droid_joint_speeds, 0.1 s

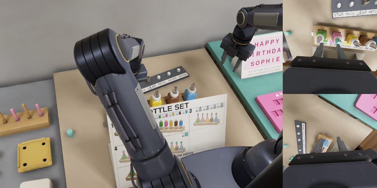R joints -31 30 -39 98 -2 57 57, 467 -228 232, 0 0 -100, -86 -51 0, 47. L joints 1 34 11 100 -33 53 32, 471 178 173, 0 0 -100, 5 -100 0, 43. Torso joints 572. Base. Camera -137 352 951, 59 -21 -78, -28 -96 5

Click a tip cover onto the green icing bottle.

[0.00, 0.00, 0.00, 0.00, 0.00, 0.00, 0.00, 0.57, 0.42, -0.21, -0.13, 0.03, 0.10, -0.06, -0.31, 0.61, 0.000, 0.000, 0.000, 0.00]
